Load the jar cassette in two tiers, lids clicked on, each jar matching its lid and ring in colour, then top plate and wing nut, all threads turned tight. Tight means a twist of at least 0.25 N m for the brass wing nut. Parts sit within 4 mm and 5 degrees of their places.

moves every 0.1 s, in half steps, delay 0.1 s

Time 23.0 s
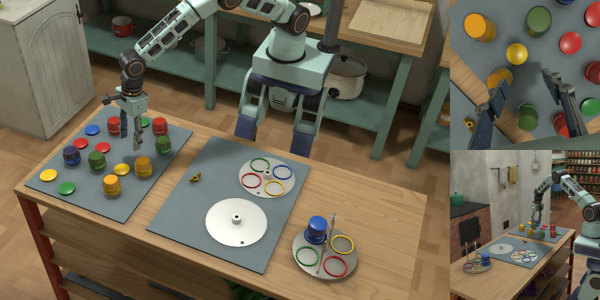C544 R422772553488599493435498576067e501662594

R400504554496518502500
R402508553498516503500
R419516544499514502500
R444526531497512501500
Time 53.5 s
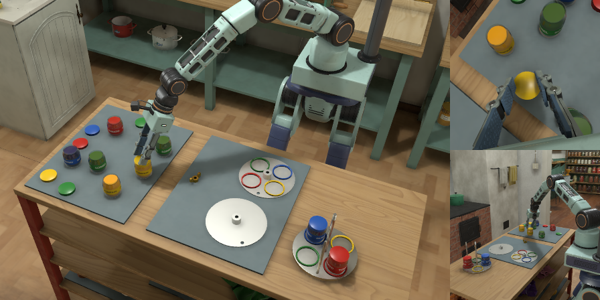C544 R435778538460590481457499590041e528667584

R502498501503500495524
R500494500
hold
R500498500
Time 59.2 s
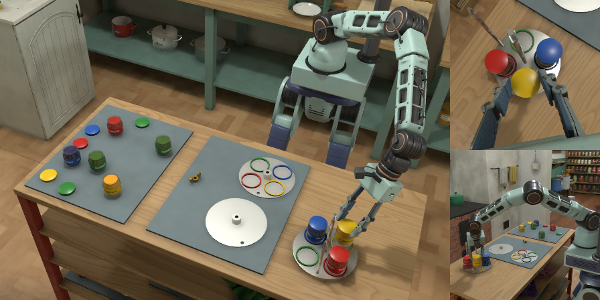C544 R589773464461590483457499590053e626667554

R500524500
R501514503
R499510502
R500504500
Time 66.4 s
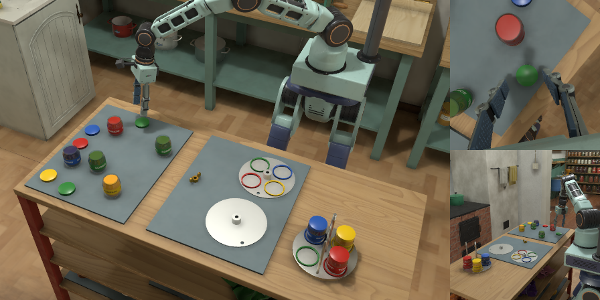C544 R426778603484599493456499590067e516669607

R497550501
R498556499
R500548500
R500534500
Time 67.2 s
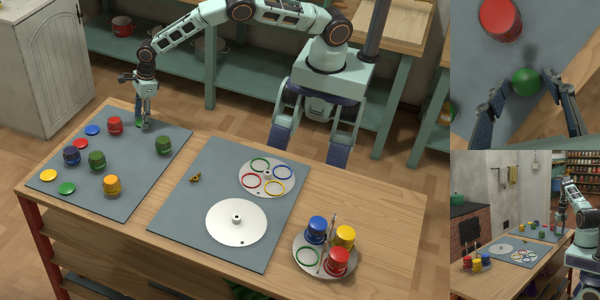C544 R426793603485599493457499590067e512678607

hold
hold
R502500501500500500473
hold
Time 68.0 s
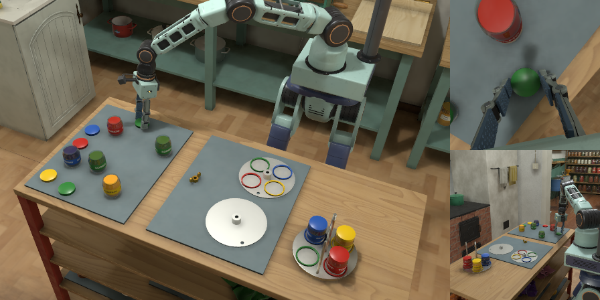C544 R426794603485599493457499590053e512679607

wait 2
R500478500
R502454497
R515430483
R529422468
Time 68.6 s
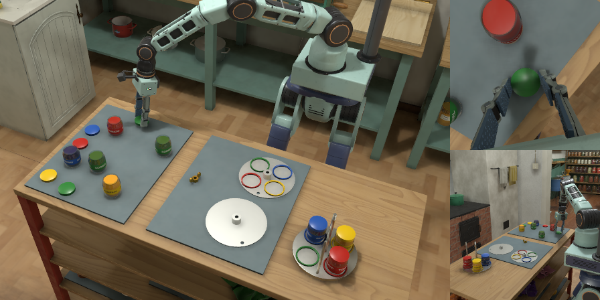C544 R427789603484599493457499590053e513676607

R545430450
R555448440
R549464446
R535476462
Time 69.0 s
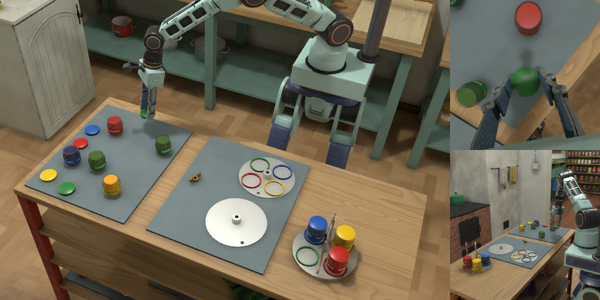C544 R435775593484598493457499590053e523662601

R518490483
R505498496
hold
hold
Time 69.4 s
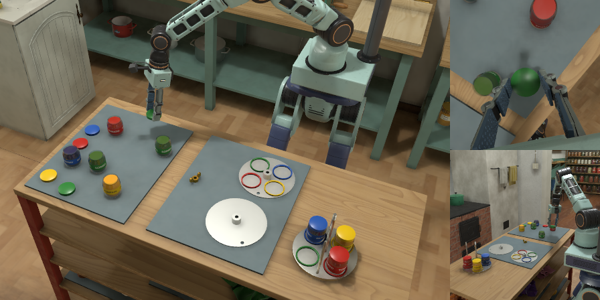C544 R440771588484599494457499590053e526658599

R508500479
R517500457
R528500431
R534500418
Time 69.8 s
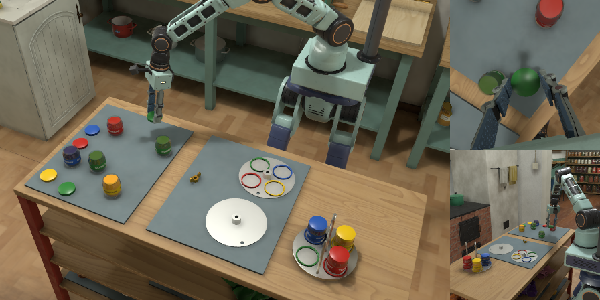C544 R442771584485599493457499590053e528657596

R533508419
R527516432e518510459
R516528458
R506534483497498501500
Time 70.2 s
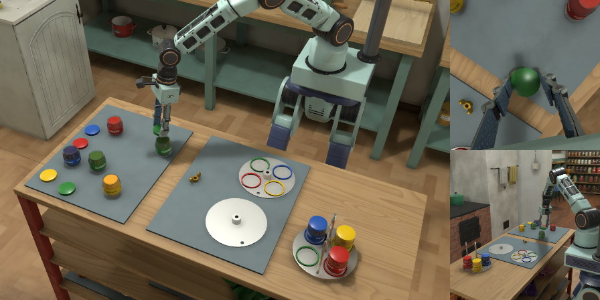C544 R448773567484599494457499590053e532658587

R502532497
R499522502
R500512500
R500510500500502500510
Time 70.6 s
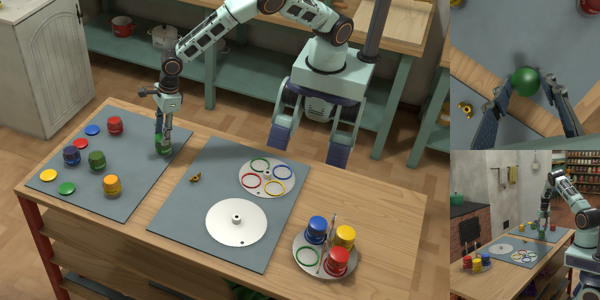C544 R449779565484598493456500590053e531661586

R500506500500502500509
hold
hold
R500496500
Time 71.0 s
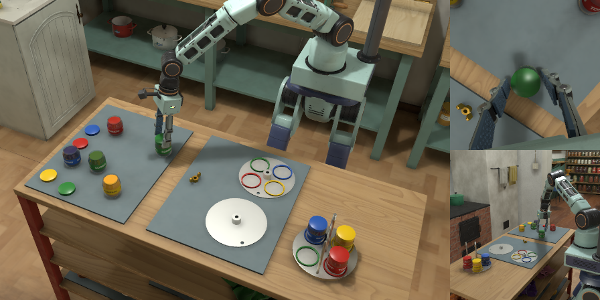C544 R449781565484598493457500590062e531661586

R497484498
R493474496
R492480498
R494492499
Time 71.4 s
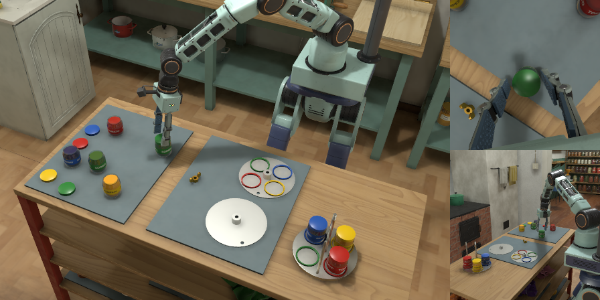C544 R448778565484598493457500590062e531660586

hold
R498500499
hold
R500500500500498500478
hold
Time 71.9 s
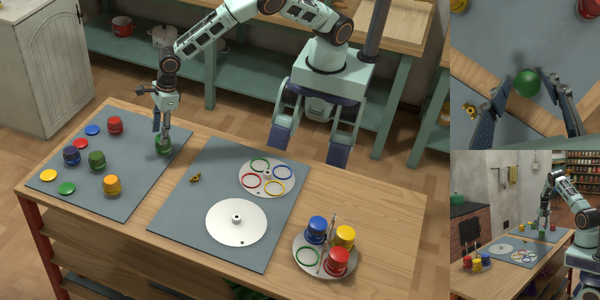C544 R448777564484598493457500590062e531661586

hold
hold
hold
hold
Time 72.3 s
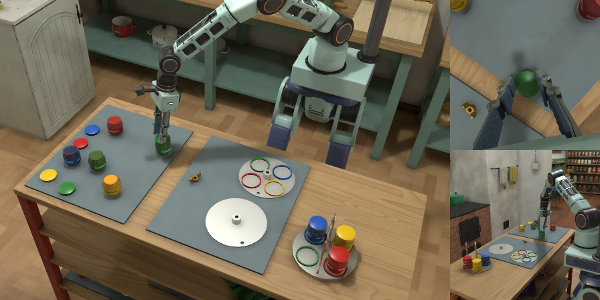C544 R448777564484598493456500590040e531661586

R500502500
R500506500
R500510500
R500510500
R500516500
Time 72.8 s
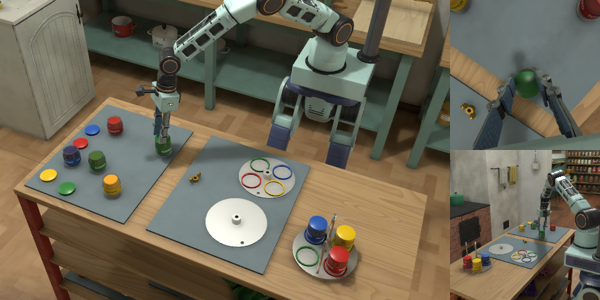C544 R448778564484598493456500590040e531661586

R502528501
R503534502
R504534500
hold
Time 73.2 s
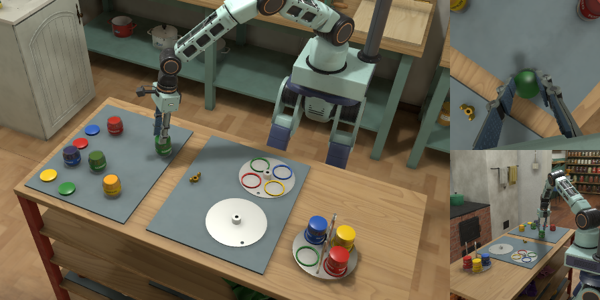C544 R448778564483598492456500590041e530661586

hold
R503514499
R500498500501502498523
R500494500
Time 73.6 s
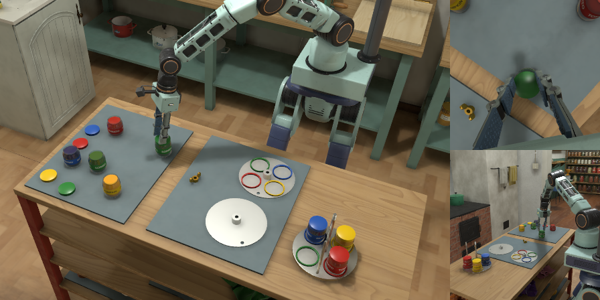C544 R448778564484598493456500590040e530661586

R500496500500500500500
R500498500
hold
hold
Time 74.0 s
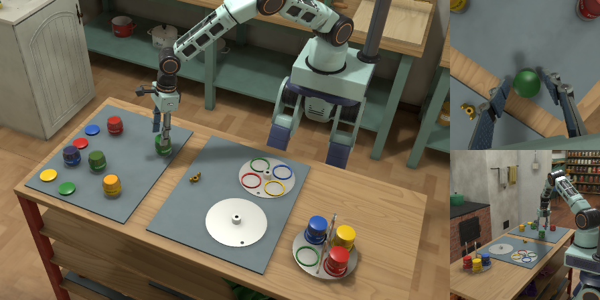C544 R448777564484598493457500590065e531661586

R502502501
R506512501
R511520505
R508518502
R503510502
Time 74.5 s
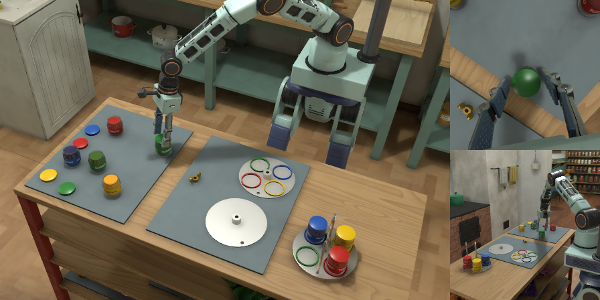C544 R449780565484598493457500590065e531661586

hold
hold
R500500500500500500476
hold
hold
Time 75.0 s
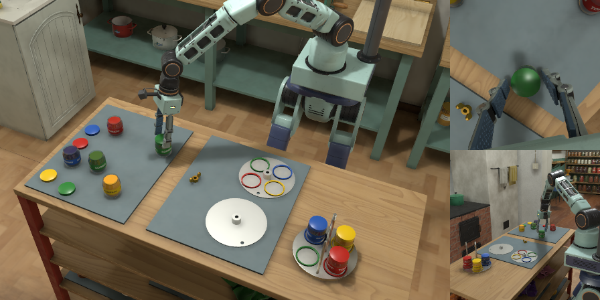C544 R449781565484598493457500590064e531661586

hold
hold
hold
R500496500
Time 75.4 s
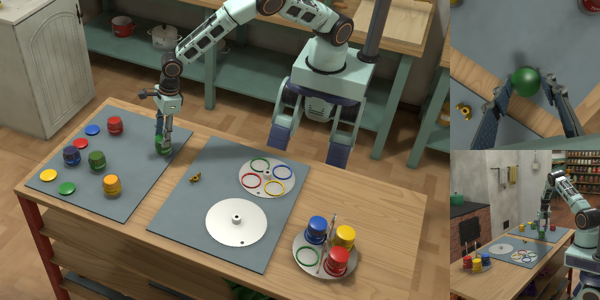C544 R449781565484598493457500590053e531661586

R501476498
R507454492500498500500
R528444473500494500500
R552446450500492500500
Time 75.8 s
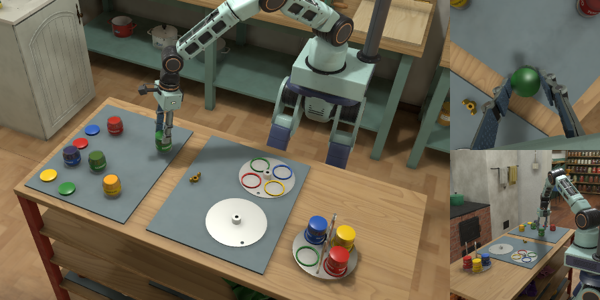C544 R451775564484598492456500590053e532659586

R569460432502492501500
R576474425502492501500
R578488421501492498500
R580492422499492497500
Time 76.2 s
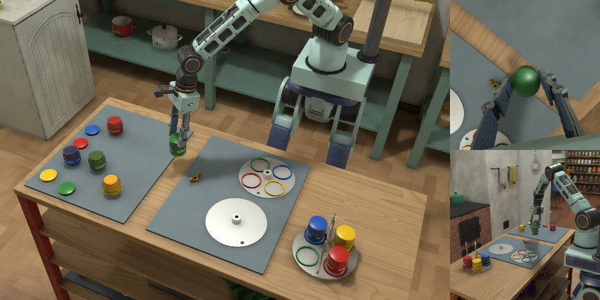C544 R466767549484598492450499587053e544650582

R583498422498492499500
R580498422500492500500e551492466
R580498422501490498500
R580500422501490498500
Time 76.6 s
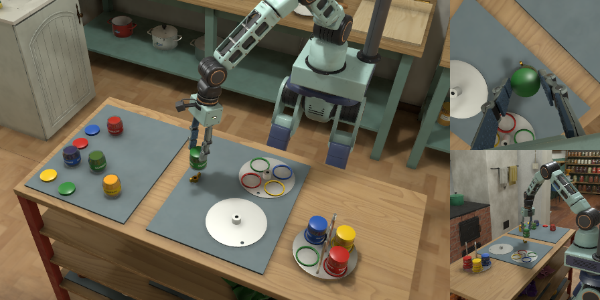C544 R483767532485598491445499583053e555647575

R580500422498492499500
R581498421498492499500
R581498421500492500500
R580500422500490500500
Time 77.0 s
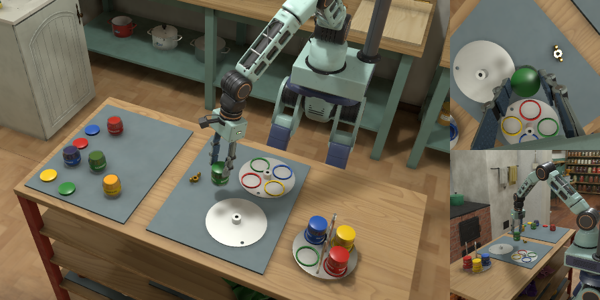C544 R500767514486599490440499580053e564647569

R580500422498490499500
R580498422498492499500
R581498421500492500500
R580500422499490502500
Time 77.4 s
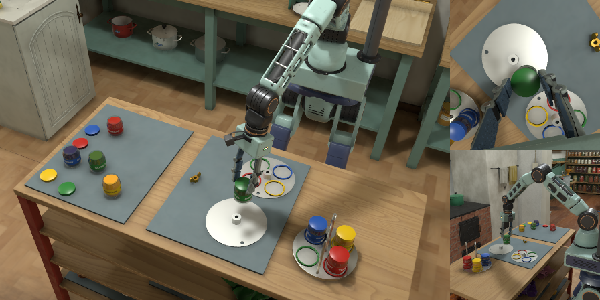C544 R518767497487599489435499576053e573650563

R580498422498490499500
R580498422498492499500
R578498421500492500500
R580502422500492500500
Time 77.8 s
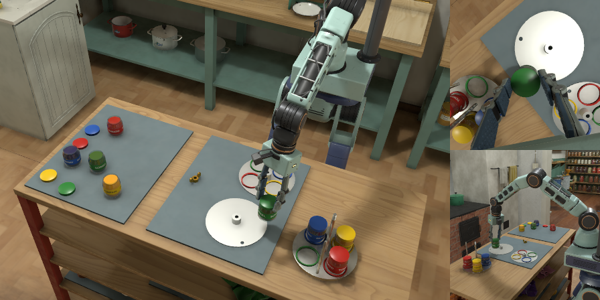C544 R535767480487599488430499571053e581655556

R577504423497492501500
R577508423497490501500
R578514426498490499500
R569526432498492499500
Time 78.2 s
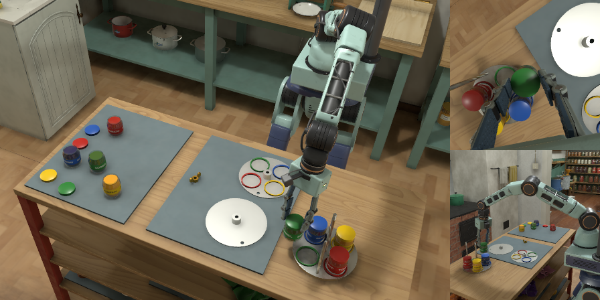C544 R553768463488598488425499566053e588665549

R547536454498494499500
R523540477
R507532492
R501524498
